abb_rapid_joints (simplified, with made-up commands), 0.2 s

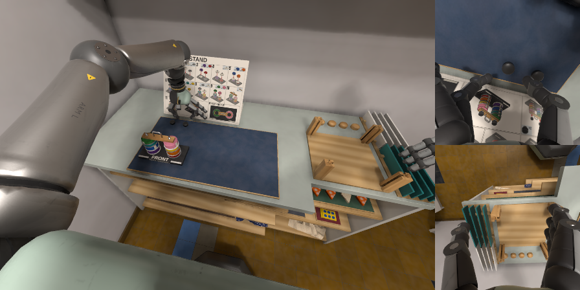R joints -20 129 12 96 -73 35 23, 472 -504 240, 0 0 -100, 0 100 0, 126, tips 0 -75 145, 23 74 147, 0 74 147, -23 74 147. L joints 102 17 -135 45 -67 37 43, 703 296 72, 0 0 -100, -20 98 0, 50, tips 0 35 145, 23 -102 129, 0 -33 147, -23 -102 129. Torso joints 674. Base. Head 12 50. Camera 131 14 596, 63 13 -77, 20 -98 0
T_ROB_R: MoveAbsJ [-19.9,129.1,12.3,96.4,-72.7,34.7,23.2], v10, fine, tool0;
T_ROB_R: g_MoveTo 126.1;
T_ROB_R: Set_thumb [0.0,-75.3,145.1];
T_ROB_R: Set_index [23.0,73.6,146.7];
T_ROB_R: Set_middle [0.0,73.6,146.7];
T_ROB_R: Set_ring [-23.0,73.6,146.7];
T_ROB_L: MoveAbsJ [102.0,16.6,-134.6,44.6,-66.9,36.8,43.0], v10, fine, tool0;
T_ROB_L: g_MoveTo 50.4;
T_ROB_L: Set_thumb [0.0,34.8,145.3];
T_ROB_L: Set_index [23.0,-102.4,129.0];
T_ROB_L: Set_middle [0.0,-33.3,146.9];
T_ROB_L: Set_ring [-23.0,-102.4,129.0];
Set_torso [674.0];
Set_base [0.0,0.0,0.0];
Set_head [11.5,50.0];

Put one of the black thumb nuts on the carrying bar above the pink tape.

T_ROB_R: MoveAbsJ [-20.0,129.2,12.3,96.4,-72.6,34.7,23.2], v10, fine, tool0;
T_ROB_L: MoveAbsJ [100.6,16.5,-134.2,44.1,-66.1,36.0,43.2], v30, fine, tool0;
T_ROB_L: g_MoveTo 40.8;
T_ROB_L: Set_thumb [0.0,28.8,145.3];
T_ROB_L: Set_index [23.0,-102.1,129.3];
T_ROB_L: Set_middle [0.0,-27.3,146.9];
T_ROB_L: Set_ring [-23.0,-102.4,128.9];
Set_base [0.0,-0.1,0.0];
Set_head [11.4,50.0];
